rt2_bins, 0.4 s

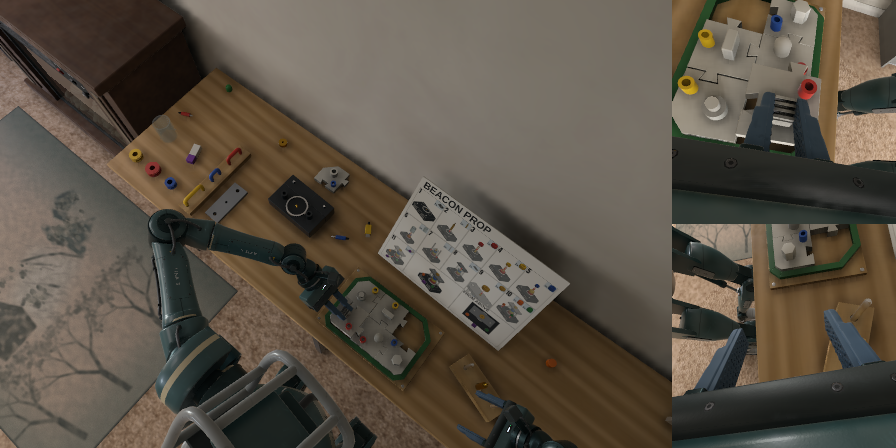R 361 -289 164, -5 70 -71, 100 8 1, 76. L 371 91 79, 1 -77 -64, -100 -2 1, 20. Base. Camera 150 -78 1324, 30 26 -92, 64 -77 -1

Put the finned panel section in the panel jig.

0 128 128 128 128 128 128 78 128 128 124 128 127 127 255 128 128 128
